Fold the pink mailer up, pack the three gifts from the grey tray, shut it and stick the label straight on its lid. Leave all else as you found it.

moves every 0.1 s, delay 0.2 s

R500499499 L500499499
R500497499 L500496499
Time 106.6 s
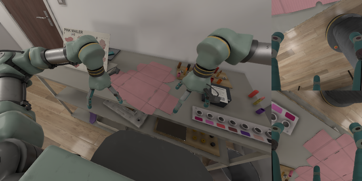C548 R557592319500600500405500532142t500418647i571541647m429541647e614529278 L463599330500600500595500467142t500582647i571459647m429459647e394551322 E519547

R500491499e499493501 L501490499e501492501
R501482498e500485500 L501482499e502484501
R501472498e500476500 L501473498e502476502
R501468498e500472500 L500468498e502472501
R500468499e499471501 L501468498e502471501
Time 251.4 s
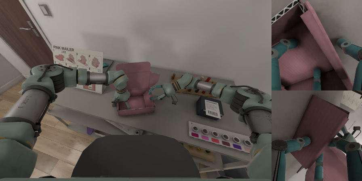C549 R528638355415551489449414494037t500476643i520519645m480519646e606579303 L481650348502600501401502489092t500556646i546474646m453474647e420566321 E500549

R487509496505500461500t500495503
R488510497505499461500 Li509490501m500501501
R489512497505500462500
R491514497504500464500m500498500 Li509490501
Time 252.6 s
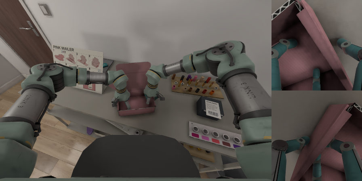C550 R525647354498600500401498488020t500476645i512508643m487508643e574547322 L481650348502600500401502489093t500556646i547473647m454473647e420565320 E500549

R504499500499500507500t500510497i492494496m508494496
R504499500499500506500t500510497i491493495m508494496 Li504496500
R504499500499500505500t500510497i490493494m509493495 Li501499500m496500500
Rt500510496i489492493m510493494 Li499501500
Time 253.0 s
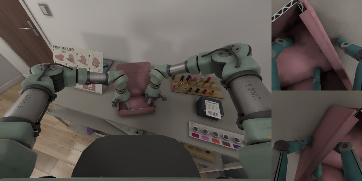C550 R526647354491600499401491488013t500480644i510507643m490507642e579549321 L481650347502600501401503489099t500555646i554466647m453474647e420565320 E500549

Rt500511496i489493494m510493495 Li497503500m496499500
Rt500511495i489492493m511493493 Li496504501
Rt500512495i488491492m512492493 Li495505501m496498501
Rt500514494i486491491m513491491 Li493507501
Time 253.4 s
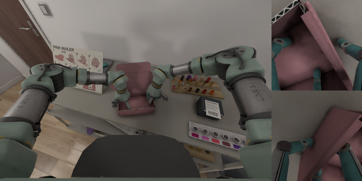C550 R527647354486599498402486488005t500484644i506505642m494505642e582550320 L481650347502600501401503489101t500555646i555465646m452474646e420565320 E500549

Rt500514493i485490490m514490490 Li492508502
Rt500516492i484489488m515490489 Li491509502m496497502
R500500499t500516492i483488487m517489488 Li490510502
R499501499500500495500t500517491i482488486m517488487 Li489511502m497496502
R498502499501500489500t500518490i481487485m518488486 Li488512501
R497503499502500484500t500519490m519487485e468496508 Li488511501m497495501
R496504499502500483500t500519489i480487484m520487484e466502508 Li488510501
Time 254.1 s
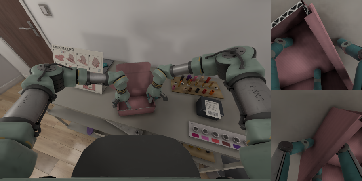C550 R527647354487599498402487488004t500485644i505505642m494505642e581550320 L481650347503600501401503488099t500555646i553468646m451474647e420565320 E500549

R497505499502500483500t500520488i479487483m521487483e468503506 Li489509501m497494501
R497505499502500485500t500516492i483489488m516490488e471506505 Li489508501m497494500
R498505499501500490500t500506498i494496497m506496497 Lm498494500
Rt500499500i501500500m499500500
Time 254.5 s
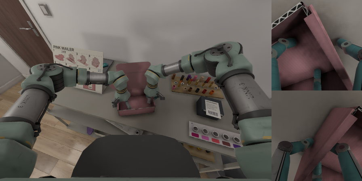C549 R527647354506600501401506488003t500484644i505504642m495504642e571548323 L481650347503600501401503488095t500555646i548473646m451474647e420565321 E500549

R500504499500500498500t500499499i502501500m498501500 Li492505501
Rt500498499i503502500m497502500 Li493504501m498494500
Rt500497499i503502500m497502500 Lm498494500
Rt500487501i516509503m485508503 Li494503501
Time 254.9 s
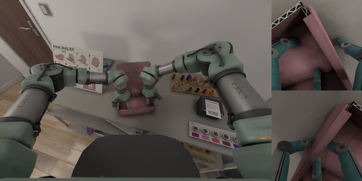C550 R527648354515599502402515488007t500482645i507505642m493505642e566548324 L481649347503600500401503488093t500556646i546475646m451473647e420565321 E500549

Rt500486502i519510504m482510504 Li494502501
Rt500491502i515508504m485508504 Li495502502m498494501
Rt500499501m492504502 Li496501502
R500499500500500501500
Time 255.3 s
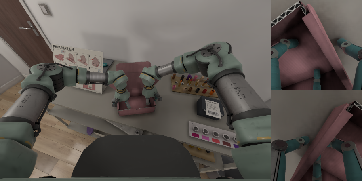C550 R526648354516599502402516488032t500471646i518512645m482511644e566548324 L481649347502600500401502488093t500556646i546475646m452473646e420565320 E500549

R501498500499500504500t500501500i501500500 Li497500502
R501496500499500508500i501500500
R503494500499501509500 Li497499501
R503493500499501509500 Li498499501
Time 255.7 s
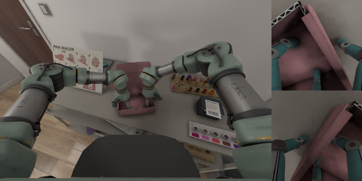C550 R526648354514599502402514488044t500470647i526515647m474515646e567548323 L481649347502600500401502488093t500556646i546475647m452472647e420565320 E500549

R503493500499500508500m499500500
R501493500499500507500 Li499498501
R501495500 Li499498502
Li499497502
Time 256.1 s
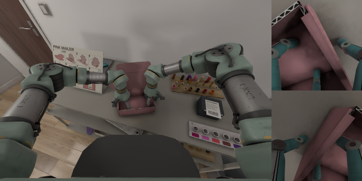C550 R527646354504600500401504488044t500470646i526515647m474515646e574549322 L481649347502600500401502488093t500556646i546474646m452472647e420565320 E500549

Li500497502
Lm497495500
Li500496501
Li501496501
hold
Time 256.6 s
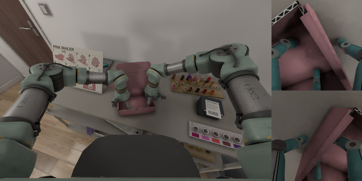C550 R527645354500600500401500489045t500470646i526515647m474515646e577549322 L481649347502600500401502489094t500556646i546474647m452472647e420565320 E500549

R501499499
R502499499 Li501495501
Li502495501
Lm496496500
hold
Li503495501
Lm496497500
R500492499 Li503494501
R500478498
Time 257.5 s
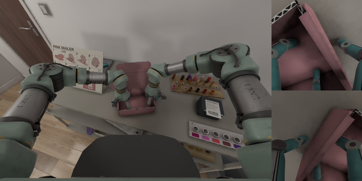C550 R527645354500600500401500489045t500470647i526515647m474515646e577548321 L481649347502600500401502489094t500556646i547473646m453471646e420565320 E500549

R500464497 Li504494502m495497501
R500457496
R502460496500500498500 Li504493502
R507467498500500495500
